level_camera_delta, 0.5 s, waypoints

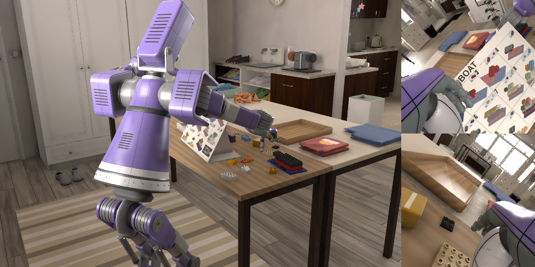R 343 647 1818, 18 97 14, 78 -22 58, 72, tips 15 -12 123, 15 106 124, 6 44 76, -10 40 66. L -117 385 1984, 0 100 0, -100 0 -3, 46, tips 15 -17 124, 23 -78 125, 6 -78 125, -10 -41 66. Base. Camera 1498, -1 30 95, 100 3 0

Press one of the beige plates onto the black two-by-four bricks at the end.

R500500500500500500475t500519497i500485501m500500498r500500500 L500500500500500500501t500500500i500500500r500500500 B500500500
